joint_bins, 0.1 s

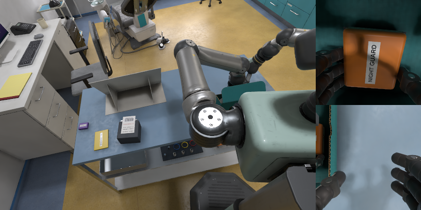R joints 94 31 -101 94 -54 10 139, 584 -17 130, 9 46 -88, 95 24 22, 65, tips 0 -42 145, 23 41 146, 0 40 147, -23 41 146. L joints 96 14 -116 104 -64 -1 100, 454 36 25, 1 -1 -100, -18 98 -1, 70, tips 0 48 145, 23 -40 146, 0 -40 146, -23 -40 146. Torso joints 779. Base. Camera -197 309 893, 61 14 -78, 7 -99 -13

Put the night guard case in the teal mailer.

128 128 128 128 128 128 128 133 128 128 128 128 128 128 128 128 128 128 128 128 128 128 128 128 128 128 128 147 128 139 128 128 122 128 128 122 129 128 122 129 128 128 128 128
